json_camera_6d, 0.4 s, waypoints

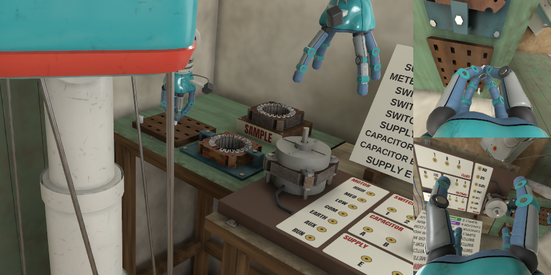R 218 -104 805, -6 92 40, -28 -40 87, 126, tips 0 -73 123, 72 0 123, 0 72 123, -72 0 123. L -78 -61 1260, -11 85 51, 16 52 -84, 10, tips 0 12 124, 8 0 123, 0 -11 124, -9 0 123. Base. Camera 534, 6 -92 -40
{"right": {"position": [0.218, -0.104, 0.805], "rotation": [-0.958, 0.059, -0.281, -0.281, -0.398, 0.873], "gripper": 0.126, "thumb": [0.000, -0.073, 0.123], "index": [0.072, 0.000, 0.123], "middle": [0.000, 0.072, 0.123], "ring": [-0.072, 0.000, 0.123]}, "left": {"position": [-0.078, -0.061, 1.260], "rotation": [0.981, 0.011, 0.193, 0.159, 0.522, -0.838], "gripper": 0.010, "thumb": [0.000, 0.012, 0.124], "index": [0.008, 0.000, 0.123], "middle": [0.000, -0.011, 0.124], "ring": [-0.009, 0.000, 0.123]}, "base": [0.000, 0.000, 0.000]}

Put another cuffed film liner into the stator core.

{"right": {"position": [0.218, -0.104, 0.805], "rotation": [-0.957, 0.061, -0.282, -0.282, -0.398, 0.873], "gripper": 0.126, "thumb": [0.000, -0.073, 0.123], "index": [0.072, 0.000, 0.123], "middle": [0.000, 0.072, 0.123], "ring": [-0.072, 0.000, 0.123]}, "left": {"position": [0.002, -0.029, 1.198], "rotation": [0.870, 0.247, -0.427, -0.493, 0.426, -0.758], "gripper": 0.000, "thumb": [0.000, 0.007, 0.122], "index": [0.004, 0.000, 0.121], "middle": [0.000, -0.003, 0.120], "ring": [-0.004, 0.000, 0.121]}, "base": [0.000, 0.000, 0.000]}
